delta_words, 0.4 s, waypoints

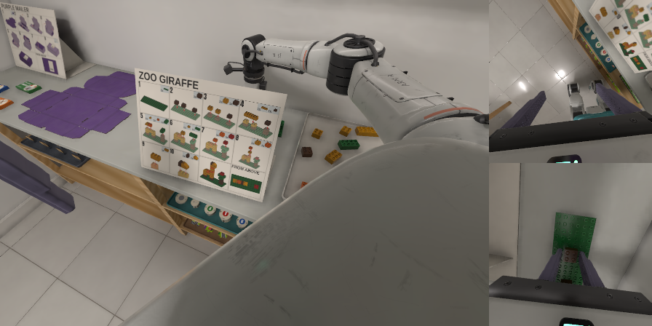R 31 474 599, 1 100 0, 26 0 97, 42. L -277 204 61, 0 100 0, 80 0 60, 128. Base. Head -37 52. Camera 499, 0 78 62, 100 0 0

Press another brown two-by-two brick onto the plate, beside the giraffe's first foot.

R right 1 up 12 near 2 tipaway 0 L right 0 B500500500 E500500
